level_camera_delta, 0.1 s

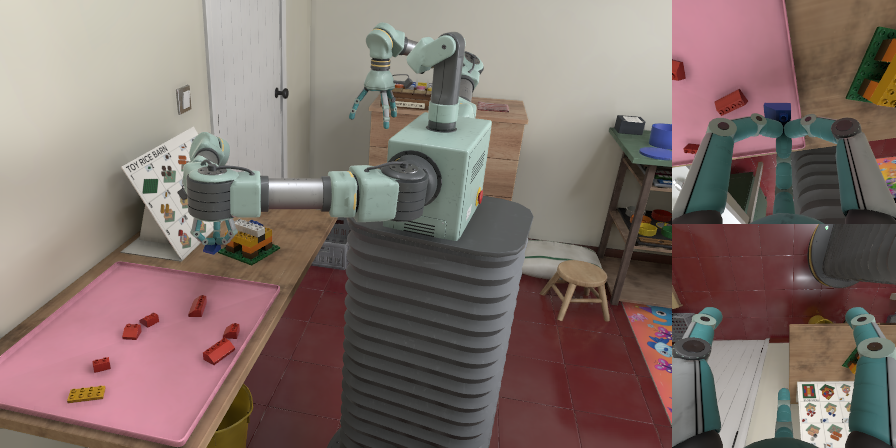R 143 446 1750, 0 100 0, -70 0 -71, 142, tips 0 -82 147, 71 41 147, -71 41 147. L -282 647 1254, 0 100 -1, -10 1 100, 4, tips 0 9 132, 9 -5 133, -9 -5 132. Base. Camera 777, 1 42 91, 100 -3 0

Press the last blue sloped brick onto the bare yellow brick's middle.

R500500500500500500500 L519500583500508501496t500496497i494504495m506503496 B500500500
